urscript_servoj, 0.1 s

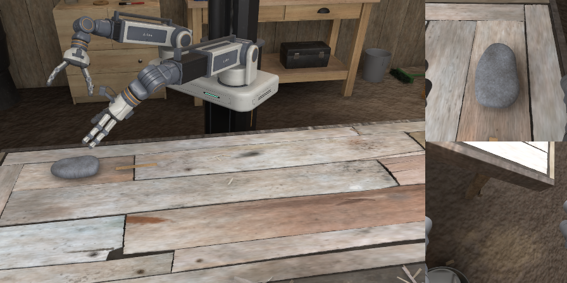R joints 13 106 13 23 -72 15, 605 -199 151, 61 25 -75, 74 -53 42, 126, tips 0 -75 146, 12 74 147, -12 74 147. L joints 7 99 146 40 -65 31, 753 118 152, 60 -51 -61, -69 -72 -7, 126, tips 0 75 146, 12 -74 147, -12 -74 147. Torso joints 463. Camera 1310 988 746, -67 -50 -55, -60 80 0
servoj([0.2196, 1.8587, 0.013, 0.4094, -1.2613, 0.2633]) # right
rq_move(0) # right
set_thumb([0.000, -0.075, 0.146]) # right
set_index([0.012, 0.074, 0.147]) # right
set_middle([-0.012, 0.074, 0.147]) # right
servoj([0.1306, 1.7298, 0.146, 0.7039, -1.1277, 0.5366]) # left
rq_move(0) # left
set_thumb([0.000, 0.075, 0.146]) # left
set_index([0.012, -0.074, 0.147]) # left
set_middle([-0.012, -0.074, 0.147]) # left
set_torso([0.463])

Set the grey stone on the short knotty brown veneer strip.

halt
